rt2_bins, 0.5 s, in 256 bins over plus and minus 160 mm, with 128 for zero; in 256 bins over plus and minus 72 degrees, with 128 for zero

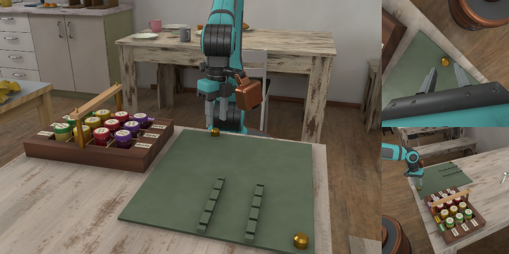R 515 126 65, 1 0 -100, -90 43 -1, 42. Camera 1388 472 467, -82 -40 -42, -44 90 -1

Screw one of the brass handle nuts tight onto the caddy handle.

0 128 127 127 128 128 128 158
